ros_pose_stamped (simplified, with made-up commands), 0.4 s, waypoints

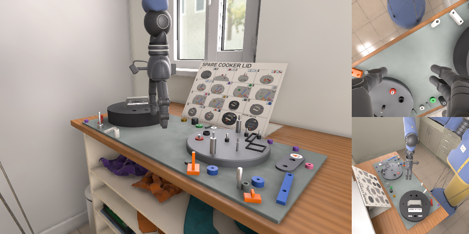R 613 -93 102, 2 3 -100, 25 97 3, 106, tips 0 -69 177, 15 60 178, -15 60 178. Base. Camera 362 -701 278, 43 86 -27, 89 -45 -1
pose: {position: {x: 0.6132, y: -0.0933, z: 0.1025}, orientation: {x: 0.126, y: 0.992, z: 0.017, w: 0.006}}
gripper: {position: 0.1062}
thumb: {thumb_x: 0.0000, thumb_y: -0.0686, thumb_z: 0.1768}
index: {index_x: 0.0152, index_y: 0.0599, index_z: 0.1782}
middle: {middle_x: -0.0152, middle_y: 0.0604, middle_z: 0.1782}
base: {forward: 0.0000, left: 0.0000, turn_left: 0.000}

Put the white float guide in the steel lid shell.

pose: {position: {x: 0.5589, y: -0.0432, z: 0.0909}, orientation: {x: 0.125, y: 0.992, z: 0.014, w: 0.006}}
gripper: {position: 0.0759}
thumb: {thumb_x: 0.0000, thumb_y: -0.0544, thumb_z: 0.1768}
index: {index_x: 0.0152, index_y: 0.0407, index_z: 0.1782}
middle: {middle_x: -0.0152, middle_y: 0.0413, middle_z: 0.1782}
base: {forward: -0.0002, left: 0.0006, turn_left: 0.000}
